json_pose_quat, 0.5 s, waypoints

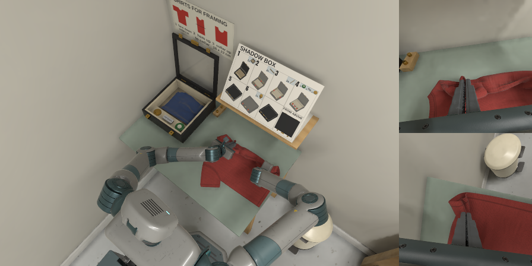R 691 -114 39, 52 0 -85, -85 -2 -52, 2. L 715 133 60, 72 -3 -69, -4 -100 0, 4. Base. Camera 61 -284 1565, 35 36 -87, 61 -79 -9
{"right": {"position": [0.691, -0.114, 0.039], "rotation": [0.192, -0.687, 0.673, -0.194], "gripper": 0.002}, "left": {"position": [0.715, 0.133, 0.060], "rotation": [0.008, 0.920, -0.016, 0.391], "gripper": 0.004}, "base": [0.000, 0.000, 0.000]}

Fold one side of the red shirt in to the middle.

{"right": {"position": [0.678, -0.117, 0.041], "rotation": [0.191, -0.687, 0.674, -0.194], "gripper": 0.001}, "left": {"position": [0.699, 0.133, 0.061], "rotation": [0.007, 0.920, -0.015, 0.390], "gripper": 0.001}}
